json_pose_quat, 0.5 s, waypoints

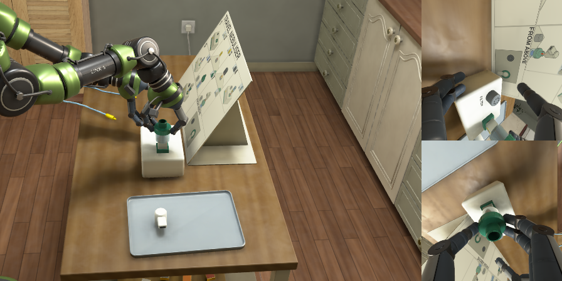R 603 -164 145, 6 17 -98, -63 77 9, 37, tips 0 -28 145, 12 27 146, -12 26 146. L 667 -42 97, 47 -45 -76, 60 -46 65, 90, tips 0 54 146, 12 -54 146, -12 -53 146. Base. Camera -55 -1148 980, 52 62 -59, 79 -61 6
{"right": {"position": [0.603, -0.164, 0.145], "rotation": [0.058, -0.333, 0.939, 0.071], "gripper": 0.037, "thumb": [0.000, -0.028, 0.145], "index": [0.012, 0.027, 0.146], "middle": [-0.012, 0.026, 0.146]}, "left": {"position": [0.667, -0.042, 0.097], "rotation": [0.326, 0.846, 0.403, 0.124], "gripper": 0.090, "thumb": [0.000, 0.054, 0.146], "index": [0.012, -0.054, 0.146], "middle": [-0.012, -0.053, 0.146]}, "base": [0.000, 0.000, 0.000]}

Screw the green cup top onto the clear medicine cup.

{"right": {"position": [0.601, -0.165, 0.144], "rotation": [0.084, 0.247, 0.965, 0.023], "gripper": 0.022, "thumb": [0.000, -0.009, 0.139], "index": [0.012, 0.011, 0.142], "middle": [-0.012, 0.013, 0.143]}, "left": {"position": [0.667, -0.041, 0.097], "thumb": [0.000, 0.054, 0.145], "index": [0.012, -0.053, 0.146], "middle": [-0.012, -0.054, 0.146]}}
